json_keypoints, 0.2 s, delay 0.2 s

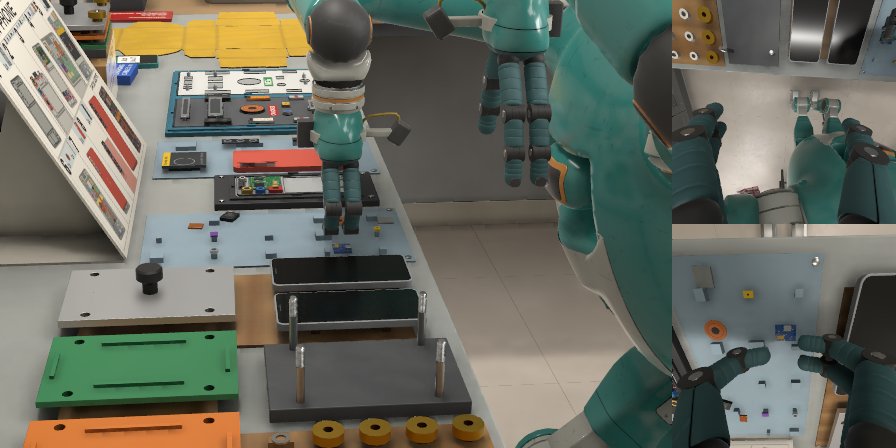R 426 -10 21, 1 0 -100, -3 100 0, 26, tips 0 -22 129, 12 21 130, -12 21 130. L 293 228 200, 0 0 -100, 0 -100 0, 126, tips 0 75 145, 12 -74 147, -12 -74 147. Base. Camera 561 1205 526, -10 -92 -38, -99 11 1
{"right": {"points": [425.1, -10.5, 141.4, 426.5, -33.5, 21.3, 425.2, 12.8, 21.4], "thumb": [0.0, -22.2, 129.2], "index": [11.5, 21.3, 130.5], "middle": [-11.5, 21.1, 130.3]}, "left": {"points": [292.7, 228.6, 319.9, 293.0, 155.4, 200.0, 292.8, 301.5, 199.8], "thumb": [0.0, 75.1, 145.4], "index": [11.5, -74.0, 146.6], "middle": [-11.5, -74.0, 146.6]}, "base": [0.0, 0.0, 0.000]}

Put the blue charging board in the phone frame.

{"right": {"points": [424.7, -7.8, 136.8, 425.5, -30.9, 16.8, 425.2, 15.5, 16.8], "thumb": [0.0, -21.6, 128.5], "index": [11.5, 21.4, 130.2], "middle": [-11.5, 21.3, 130.3]}, "left": {"points": [292.6, 228.4, 319.7, 293.0, 155.2, 199.8, 292.7, 301.3, 199.6]}, "base": [0.1, 0.0, 0.000]}
